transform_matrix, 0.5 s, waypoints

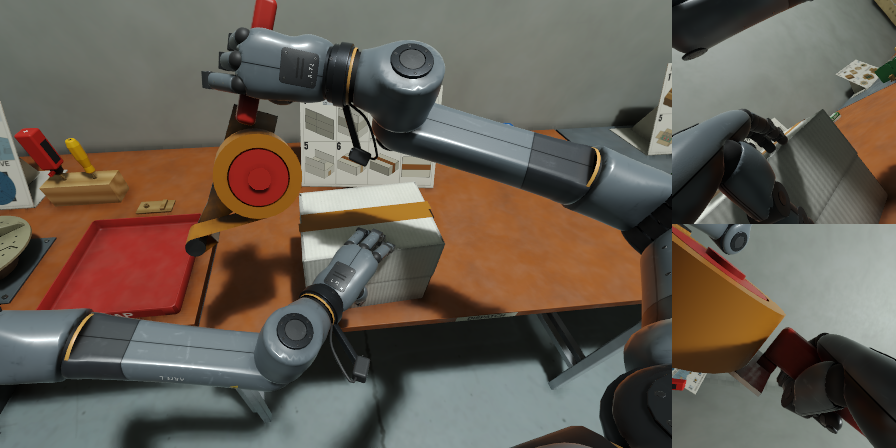R 560 9 1294, 85 50 -20, -40 83 40, 0, tips 30 73 88, 26 69 119, 6 32 74, -12 26 69. L 422 -161 991, 44 -47 -76, -53 55 -65, 88, tips 17 6 123, 28 -99 125, 6 -99 124, -17 -99 121. Base. Head -14 46. Camera 127 -19 1442, 68 -17 -72, -25 -97 0
right matrix: -0.358 -0.395 0.846 0.560 0.258 0.829 0.497 0.009 -0.897 0.396 -0.195 1.294; gripper: 0.000; thumb: 0.030 0.073 0.088; index: 0.026 0.069 0.119; middle: 0.006 0.032 0.074; ring: -0.012 0.026 0.069
left matrix: -0.725 -0.530 0.440 0.422 -0.689 0.548 -0.475 -0.161 0.011 -0.647 -0.762 0.991; gripper: 0.088; thumb: 0.017 0.006 0.123; index: 0.028 -0.099 0.125; middle: 0.006 -0.099 0.124; ring: -0.017 -0.099 0.121
base: 0.000 0.000 0.000
head: -0.248 0.799

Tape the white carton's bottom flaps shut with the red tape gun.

right matrix: -0.433 -0.209 0.877 0.557 0.564 0.695 0.445 -0.043 -0.703 0.688 -0.183 1.285; thumb: 0.032 0.088 0.071; index: 0.025 0.053 0.115; middle: 0.006 0.032 0.068; ring: -0.012 0.027 0.065
left matrix: -0.722 -0.551 0.417 0.424 -0.691 0.561 -0.455 -0.161 0.017 -0.617 -0.787 0.981; gripper: 0.074; thumb: 0.017 0.006 0.124; index: 0.028 -0.097 0.125; middle: 0.006 -0.082 0.125
